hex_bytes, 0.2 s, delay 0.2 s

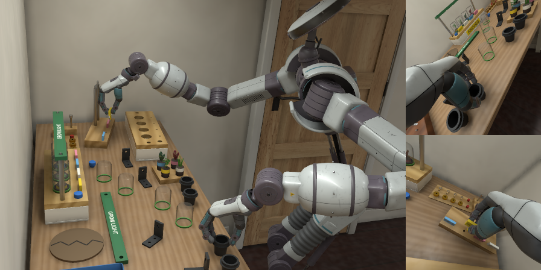R -356 721 1881, -1 100 0, -100 -1 -9, 4, tips 22 46 153, 33 72 154, 9 70 155. L 135 813 1113, 0 100 0, 97 0 -26, 42, tips 22 -26 153, 34 -89 154, 9 -88 154. Base. Camera 1732, 4 39 92, 100 -9 0

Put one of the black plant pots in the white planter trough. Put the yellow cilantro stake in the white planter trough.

9165E48047FE80F778FFF800800800800800800800800800800800800800800800C5F800800800800800800800800800800800800
